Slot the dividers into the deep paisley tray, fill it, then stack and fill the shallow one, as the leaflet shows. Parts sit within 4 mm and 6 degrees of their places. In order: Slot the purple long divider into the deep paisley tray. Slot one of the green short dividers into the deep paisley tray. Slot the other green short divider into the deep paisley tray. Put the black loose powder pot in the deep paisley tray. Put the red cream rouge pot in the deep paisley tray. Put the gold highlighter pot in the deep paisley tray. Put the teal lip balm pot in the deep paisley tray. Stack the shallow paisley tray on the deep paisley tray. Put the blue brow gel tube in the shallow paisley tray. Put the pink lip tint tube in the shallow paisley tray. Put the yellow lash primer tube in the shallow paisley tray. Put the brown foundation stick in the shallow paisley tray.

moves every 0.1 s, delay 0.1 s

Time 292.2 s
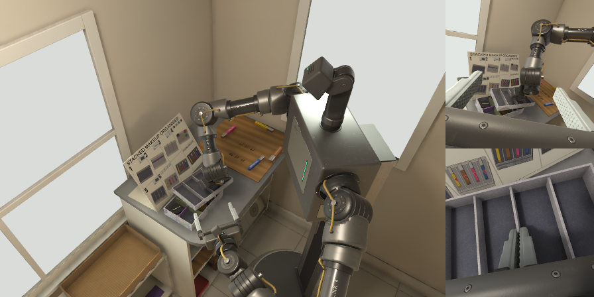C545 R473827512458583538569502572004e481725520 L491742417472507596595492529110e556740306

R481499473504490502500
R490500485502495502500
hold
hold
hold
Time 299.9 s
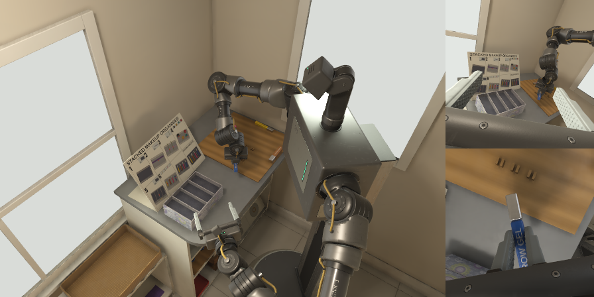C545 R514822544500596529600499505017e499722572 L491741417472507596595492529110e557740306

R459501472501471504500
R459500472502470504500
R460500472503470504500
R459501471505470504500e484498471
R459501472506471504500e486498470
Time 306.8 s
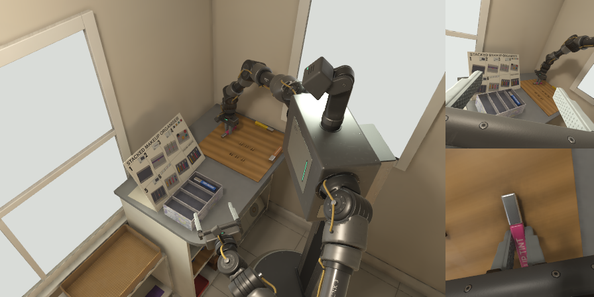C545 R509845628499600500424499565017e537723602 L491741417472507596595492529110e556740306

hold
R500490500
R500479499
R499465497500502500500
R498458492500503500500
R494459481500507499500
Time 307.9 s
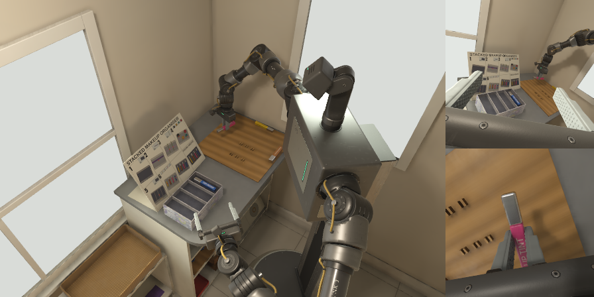C545 R504823611500600500439499579017e547709607 L491741417472507596595492529110e556740306

R482499445500518500500
R482500445499519500500
R482500445499519499500
R482500446499519499500
R483500445500518500500e466508482
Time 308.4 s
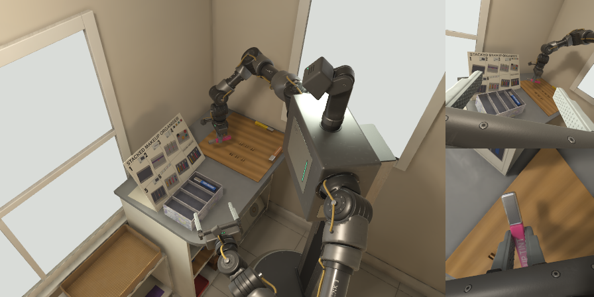C545 R495823584500600500468500595017e536712603 L491741417472507596595492529110e556740306

R483500446500518500500e465507480
R483500445500519500500e463509476
R482500445500519500500e464511474
R483500446500519500500e464511471
R483501446500519500500e464511468
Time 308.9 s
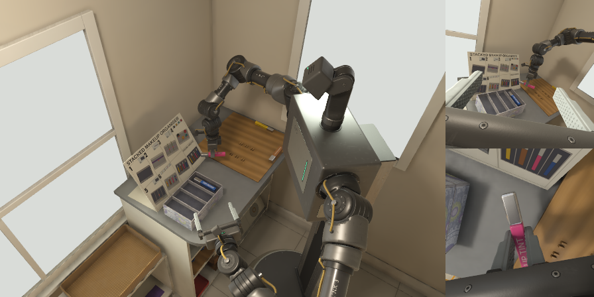C545 R486823557500600500499500600017e519716593 L491741417472507596595492529110e557739306

R483501446500519500500
R482501445500519500500
R483501445500518500500
R483501446500518500500
R482501445500519500500
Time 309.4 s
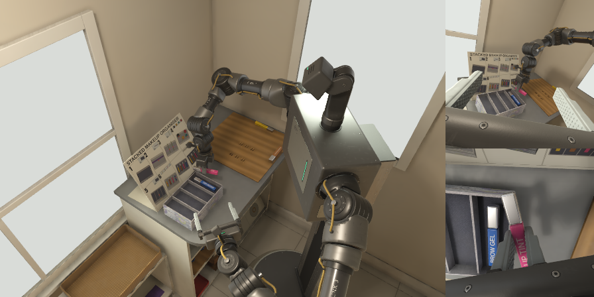C545 R477824530500600500531500595017e501722575 L491741417472507596595492529110e556740306

R483501447500519500500
R486501457500515500500
R490501469500510500500
R495500485500505500500e493500485
R499500495e497498495
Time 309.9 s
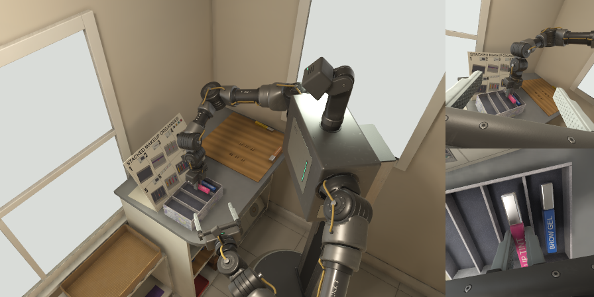C545 R470824507501600500556499583017e491727556 L491742417472507596595492529110e556740306

hold
hold
hold
R500507500
R500515500
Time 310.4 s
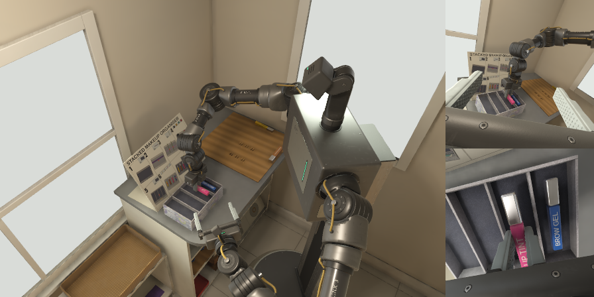C545 R469824505501600500557500582017e490727555 L491741417472507596595492529110e556740306

R501520500
R500519500
R500515500
R500510500500500501510
R500504500500500501506
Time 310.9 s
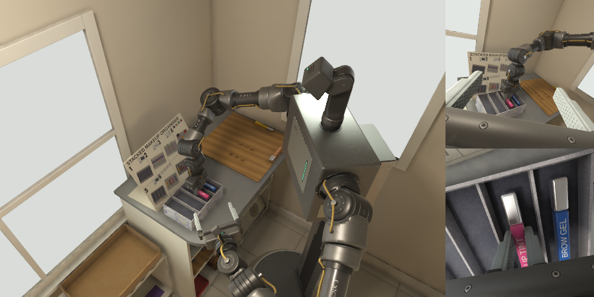C545 R469832505501600500557499582017e491732553 L491741417472507596595492529110e556740306

hold
hold
hold
hold
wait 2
R500490500
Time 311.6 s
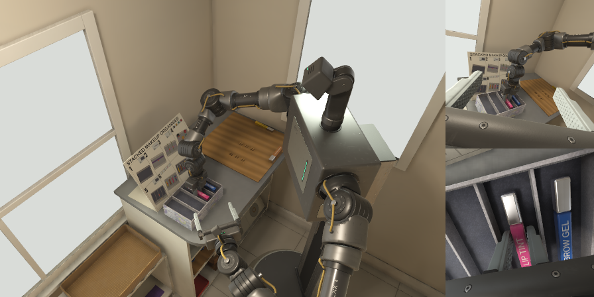C545 R469834505500600500557500582023e491733553 L491741417472507596595492529110e556740306

R501479502
R505470508
R512469517501501499513
R521477531502501498500
R529488541502500498500
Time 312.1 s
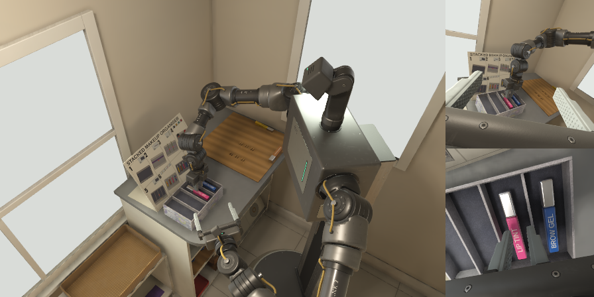C545 R471824508500600501557500582023e491727558 L491742417472507596595492529110e556740306

R533496547502500498500e523491540
R534499548502500498500e525490539
R534500549503500498500e528492538
R534500548503500497500
R534500548503501497500
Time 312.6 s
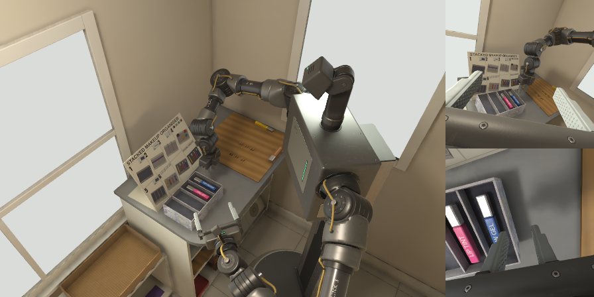C545 R487820531503600504557495582036e503722577 L491741417472507596595492529110e557740306

R534501548
R535502549502500498500
R534502548503500498500
R534502548503500498500
R533503547503501498500
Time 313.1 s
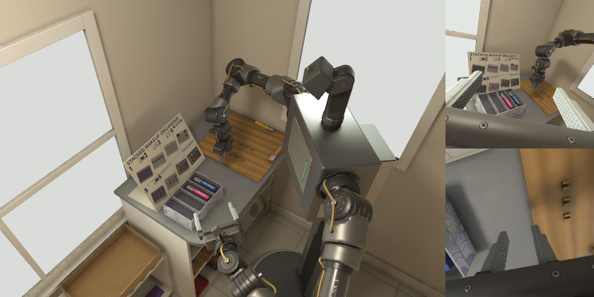C545 R504821554507599509557489581036e521719594 L491741417472507596595492529110e557739306

R533503548503501498500
R533504548
R534504548502500498500
R534505548503500498500
R533505547503500498500
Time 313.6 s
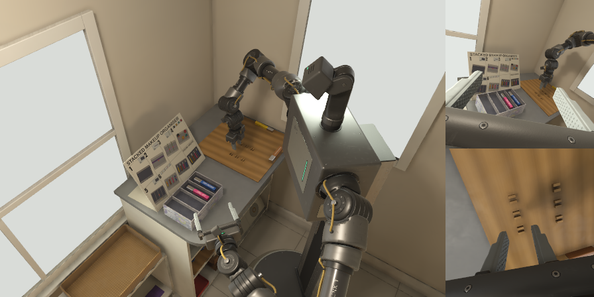C545 R521823578510599513558484580036e542713605 L491741417472507596595492529110e557739306

R533505548503500499500
R534506548502501499500
R534507548502501498500
R534507548503500498500
R533507547503500499500
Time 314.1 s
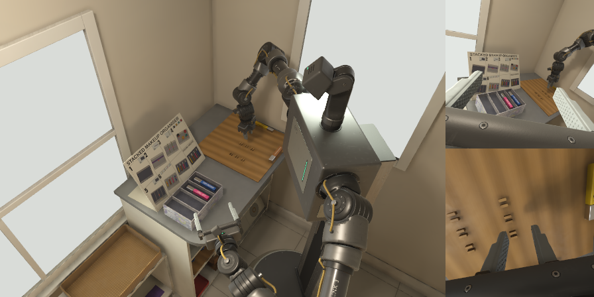C545 R538826602513598517558479579036e558707610 L491741417472507596595492529110e557739306

R533508547503500499500
R533508548503500498500
R533507547503501498500
R532507545
R525506537502500499500
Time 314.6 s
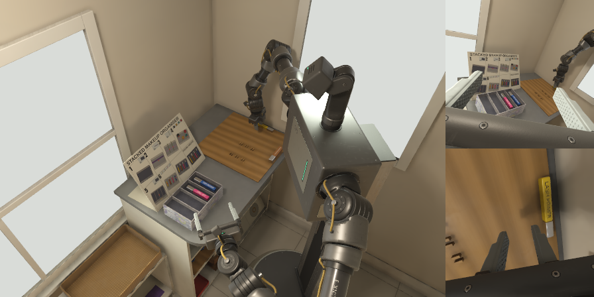C545 R555830626517596521557473577036e564704611 L491741417472507596595492529110e557739306

R518504526
R510502513
hold
R500500500
hold
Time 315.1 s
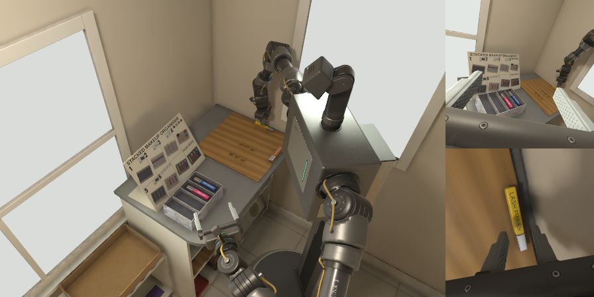C545 R563832637518596523557471577036e564705611 L491741417472507596595492529110e557739306

hold
R500510502501503500500
R500520504501505500500
R502525505
R503522506
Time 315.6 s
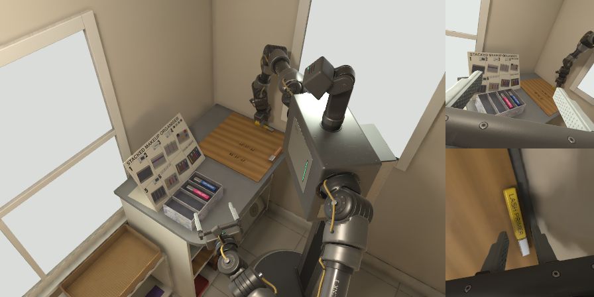C545 R562837638518596523560471574036e561708610 L491741417472507596595492529110e557739306

R503517504
R503512503
R502506501
hold
hold
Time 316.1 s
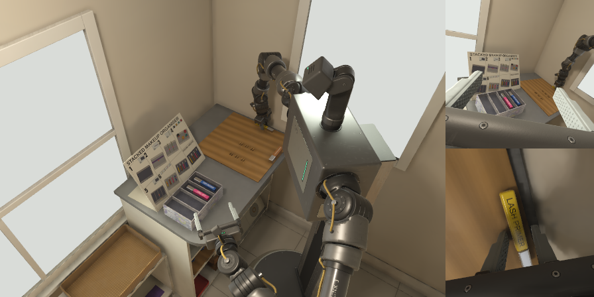C545 R564844640519596523560470574036e556716609 L491741417472507596595492529110e557739306

R500500500500500500472
hold
hold
hold
R500501501
hold
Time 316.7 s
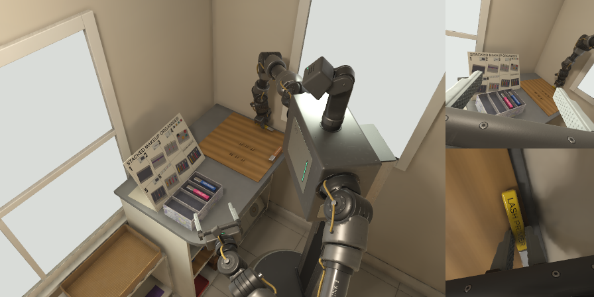C545 R564843639518596523560471574018e556716609 L491742417472507596595492529110e557739306

hold
R501492501
R500480501
R499466498500499500500
R495458493499496500500
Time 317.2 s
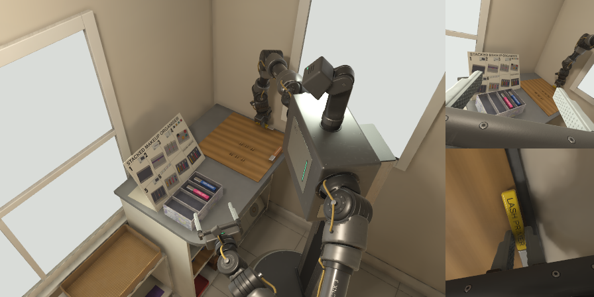C545 R564840640519596523560470574017e559712610 L491742417472507596595492529110e557740306

R488458481497490498500
R480466469495484497500
R472479459494478496500
R467490455494475495500
R465498452493473495500
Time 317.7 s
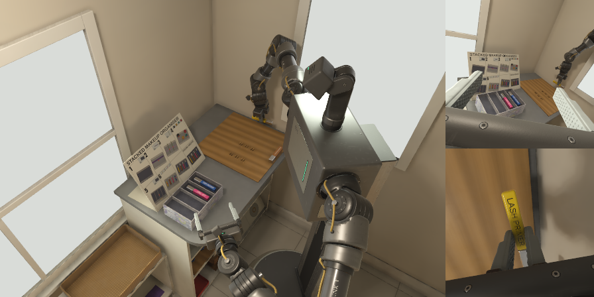C545 R557822629517596522543473586017e570698611 L491741417472507596595492529110e557739306

R466500451493473496500
R466500450493472496500
R466499450494472496500
R466500450494472496500
R466500451494473497500
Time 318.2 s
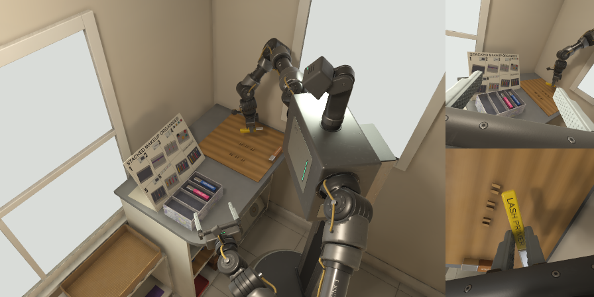C545 R539821605514597518496482598017e561704611 L491741417472507596595492529110e557739306

R465500450494472497500
R466500451494473497500
R466501451494472497500
R466500451495473497500
R466500450495472498500e456519479
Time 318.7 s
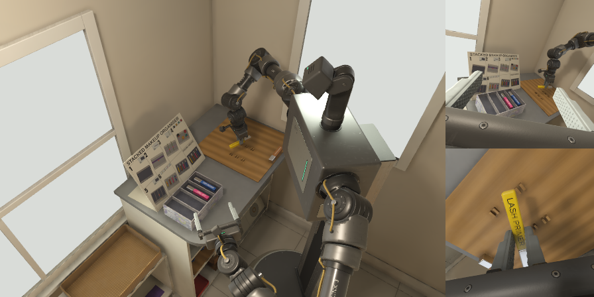C545 R522821581512598515450493587017e545715606 L491741417472507596595492529110e557739306

R466500450495472498500
R466500452496472498500
R466501450495472498500
R466501450495472499500e456509468
R467501451496473499500e454501465
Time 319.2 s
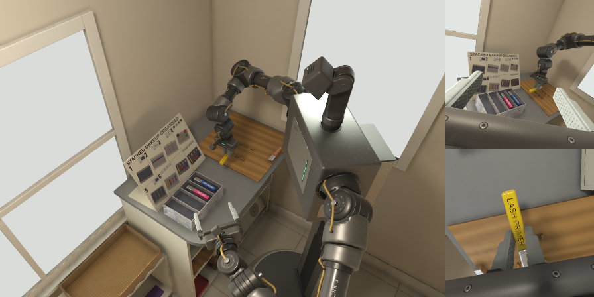C545 R505822556509599512415501553017e524724594 L491741417472507596595492529110e556740306

R465500451496472499500e453496461
R466500451496472499500
R466500451496472500500
R467500451496472500500
R466500451496472500500
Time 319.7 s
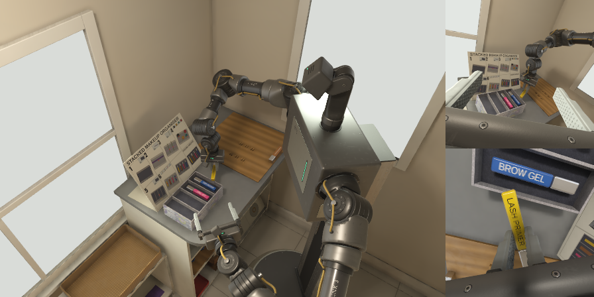C545 R488822532506600508400505507017e503724576 L491742417472507596595492529110e557740306

R466501451497472500500
R466501450497472500500
R466501450497472501500
R466500451497472501500
R467501452497472501500
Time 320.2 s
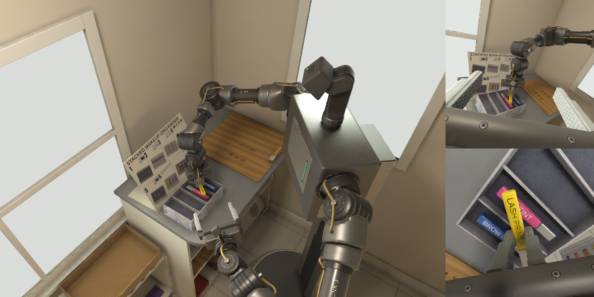C545 R471822507503600505409505459017e489726553 L491741417472507596595492529110e556740306

R466501451497472501500
R467501453498473502500
R473500461498477502500
R482500473499484502500e494493468
R491500487499492501500
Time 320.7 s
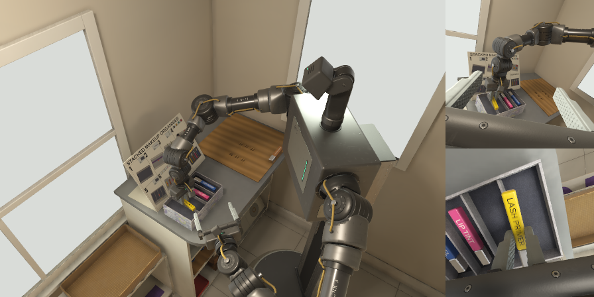C545 R455823484500600501437501422017e482725528 L491742417472507596595492529110e557740306

hold
R500500501
hold
hold
R500508499500499500500e500501496
